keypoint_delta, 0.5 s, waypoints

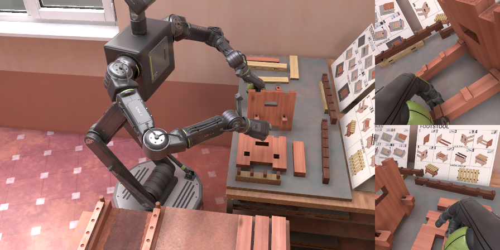R 250 1065 1195, 12 80 59, 98 -1 -19, 33, tips 15 12 125, 15 77 126, 6 43 75, -10 40 67, -21 39 60. L 273 1121 1469, -2 98 -20, -100 0 10, 16, tips 17 -31 125, 22 -62 126, 6 -62 125, -10 -43 56, -22 -42 51. Base. Camera 1972, -3 65 76, 100 4 0

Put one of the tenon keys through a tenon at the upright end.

R509489405515526448462527459t501520497i502476496m500500498r500501498l500500498 L500499499515501502485501504t504461481i498521492m499516493r500501500l501501501 B500500500
